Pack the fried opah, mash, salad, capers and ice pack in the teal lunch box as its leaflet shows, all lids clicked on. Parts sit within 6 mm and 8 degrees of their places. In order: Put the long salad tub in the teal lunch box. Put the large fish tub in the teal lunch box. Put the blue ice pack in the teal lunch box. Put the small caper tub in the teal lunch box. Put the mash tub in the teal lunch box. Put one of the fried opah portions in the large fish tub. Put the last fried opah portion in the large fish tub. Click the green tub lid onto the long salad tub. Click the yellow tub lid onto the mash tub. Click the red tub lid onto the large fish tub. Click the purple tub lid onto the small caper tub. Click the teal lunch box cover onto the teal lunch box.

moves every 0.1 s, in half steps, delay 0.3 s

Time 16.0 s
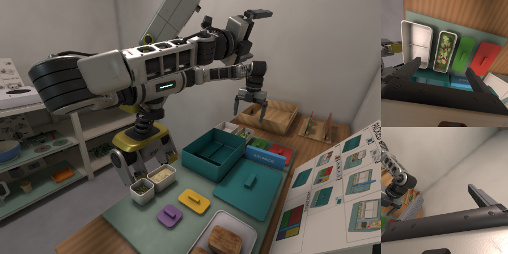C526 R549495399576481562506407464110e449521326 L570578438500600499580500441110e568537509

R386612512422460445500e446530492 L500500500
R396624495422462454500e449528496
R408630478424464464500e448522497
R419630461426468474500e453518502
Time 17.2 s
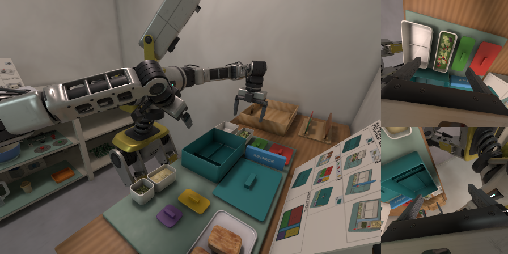C526 R490560386518573566420473553110e415537323 L570578438500600499580500441110e568538509

R458534420457500511500
R463524429462500511500
R468516438466502510500
R471510449473502509500
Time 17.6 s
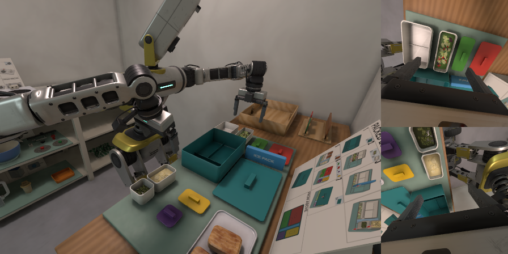C526 R480573366511594533418489557110e408538325 L570578438500600499580500441110e568538509

R475508459478502509500
R480504468483502507500
R486502478489502504500
R493502488493502501500
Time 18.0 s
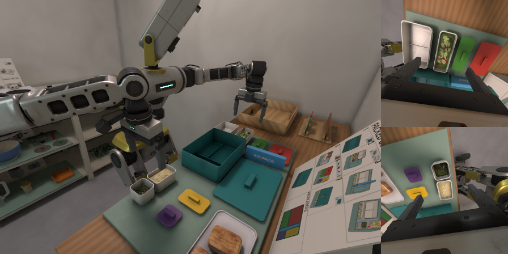C526 R473577353504599510419497559110e403539327 L570578438500600499580500441110e568538509

hold
R500500500499500502500
hold
hold
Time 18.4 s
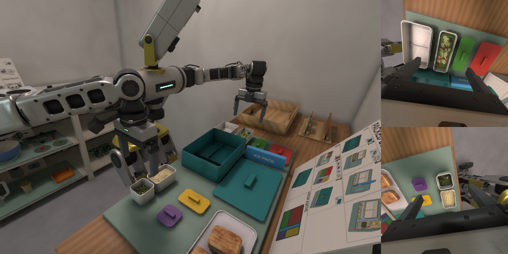C526 R469578348501600500420500560110e402540328 L570578438500600499580500441110e568538509

R499516502500500500460 L499540502503502499460
R498532504500500500460 L497578501503502499460
R499550502501500498460 L497586501500500500460
R500556500501500498460 L498568499498500499460
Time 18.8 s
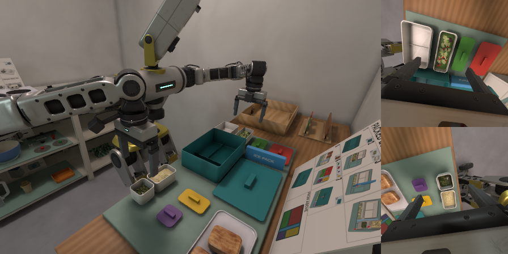C526 R469578348500600500420500560110e402540327 L570578438500600499580500441110e568538509

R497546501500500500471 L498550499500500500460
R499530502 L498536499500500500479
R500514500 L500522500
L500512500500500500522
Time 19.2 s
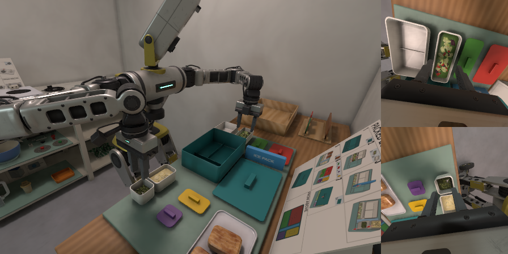C526 R469588348500600500420500560030e400541328 L570594438500600500580500440041e568544510

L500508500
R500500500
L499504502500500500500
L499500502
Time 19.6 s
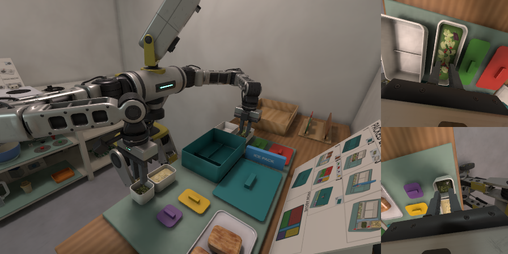C526 R469592348500600500420500560020e400542329 L570599438500600501580500440020e568546510

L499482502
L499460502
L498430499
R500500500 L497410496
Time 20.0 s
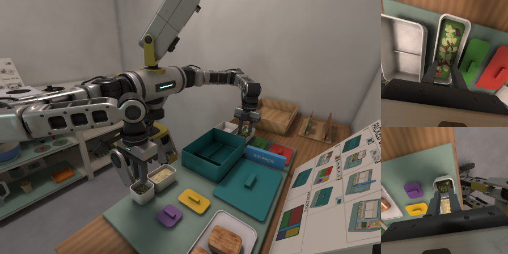C526 R469592348500600500420500560020e400542329 L570600438501600500580500440034e568546510

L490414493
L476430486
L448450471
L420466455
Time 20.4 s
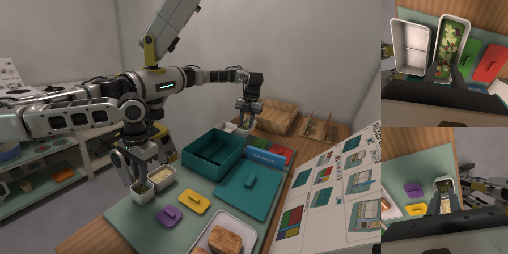C526 R469592348500600500420500560020e400542329 L569587438500600500580500440034e568541510

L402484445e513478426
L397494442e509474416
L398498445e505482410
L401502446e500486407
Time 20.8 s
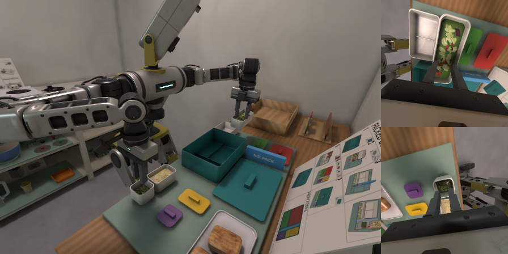C526 R469592348500600500420500560020e400542329 L559575432500600500580500440034e570537502

L418508454
L435514465
L461518479
L483520490
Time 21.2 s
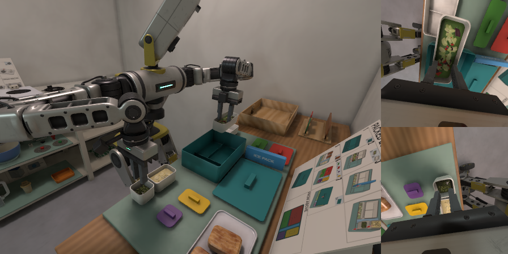C526 R469592348500600500420500560020e400542329 L537574421500600501580500440034e571532482

L495514496
hold
hold
L500500500
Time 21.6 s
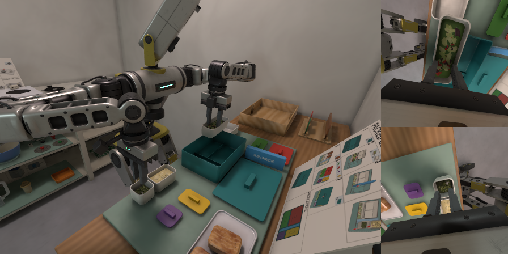C526 R469592348500600500420500560020e400542329 L528578415500600501580500440034e570533473

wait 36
L504486502
L513472506
L535474519
L561486531
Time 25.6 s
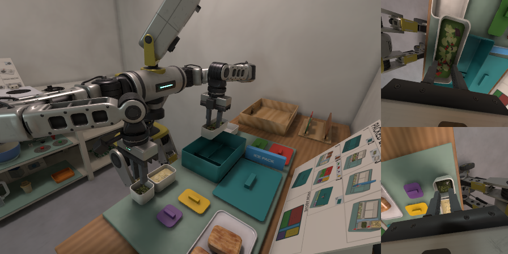C526 R469592348500600500420500560020e400542329 L528579415500600500580500440034e570533472

L586496543
L602500551
L607500553
L604502552
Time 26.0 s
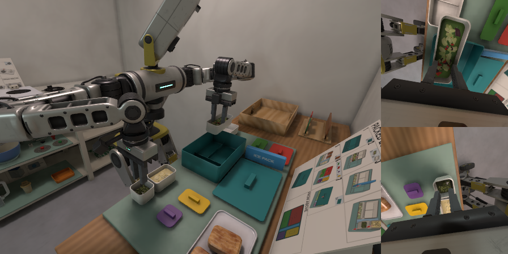C526 R469592348500600500420500560020e400542329 L535574419500600500580500440034e571532480

L588516544
L570534535e490514548
L545558522
L523572511
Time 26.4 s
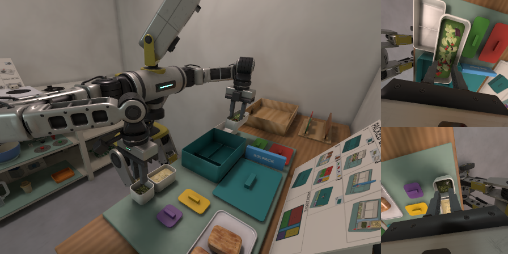C526 R469592348500600500420500560020e400542329 L557575430500600500580500440034e571536498

L509568504
L502552501
L500538500
L500530500
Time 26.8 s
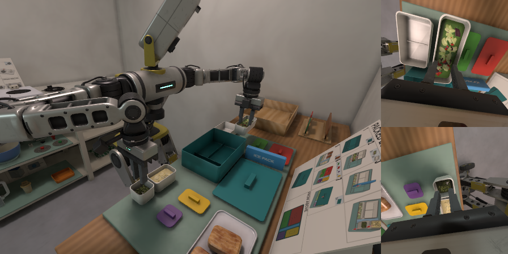C526 R469592348500600500420500560020e400542329 L567586435500600500580500440034e569541506

L500524500
L498518499
L499512502
L500506500
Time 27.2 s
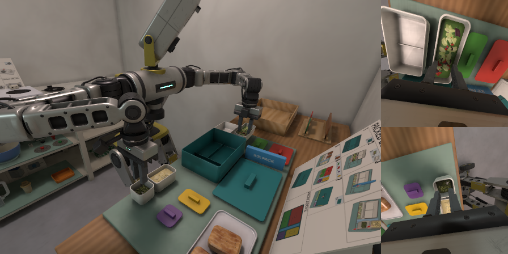C526 R469592348500600500420500560020e400542329 L568595435500600500580500440034e569545507

L500502500
hold
hold
hold
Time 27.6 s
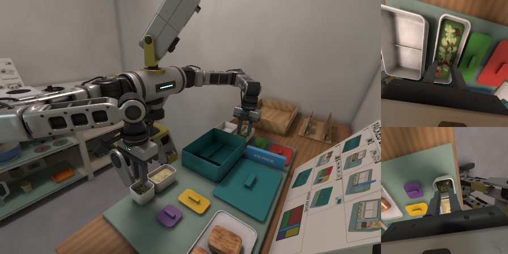C526 R469592348500600500420500560020e400542329 L568598435500600500580500440034e569546507

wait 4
L500500500500500500490
L500500500500500500490
L500500500500500500490
L500500500500500500496
hold
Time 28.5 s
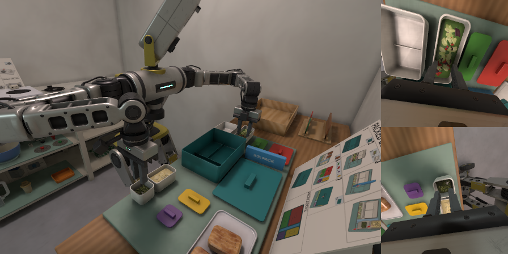C526 R469592348500600500420500560020e400542329 L568598435500600500580500440034e569546507

L500498500
L500492500
L500480500
L502472501
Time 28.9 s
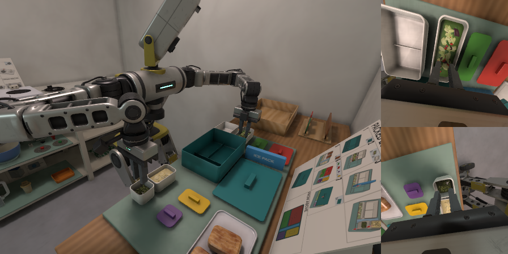C526 R469592348500600500420500560020e400542329 L568598435500600500580500440020e569546507

L506474507
L509480513500502500500
L510488516
L509496513
